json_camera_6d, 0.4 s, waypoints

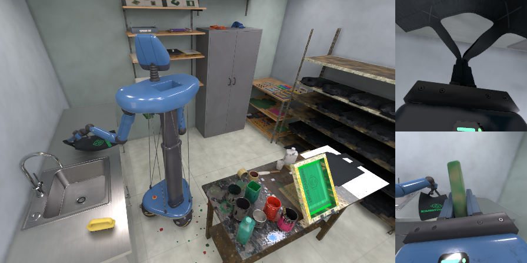R -561 -234 1886, -95 -13 -27, -5 -82 57, 26. L -1157 81 1661, -86 51 6, 26 54 -80, 2. Base. Camera 1260, 2 -83 -56
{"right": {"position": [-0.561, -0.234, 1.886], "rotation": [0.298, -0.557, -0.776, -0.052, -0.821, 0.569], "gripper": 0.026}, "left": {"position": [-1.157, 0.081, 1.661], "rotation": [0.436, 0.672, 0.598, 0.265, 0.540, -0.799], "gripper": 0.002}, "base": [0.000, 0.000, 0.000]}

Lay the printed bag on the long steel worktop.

{"right": {"position": [-0.561, -0.234, 1.886], "rotation": [0.299, -0.556, -0.775, -0.052, -0.821, 0.569], "gripper": 0.000}, "left": {"position": [-1.226, 0.132, 1.662], "rotation": [0.544, 0.628, 0.557, 0.201, 0.546, -0.813], "gripper": 0.000}, "base": [0.000, 0.000, 0.000]}
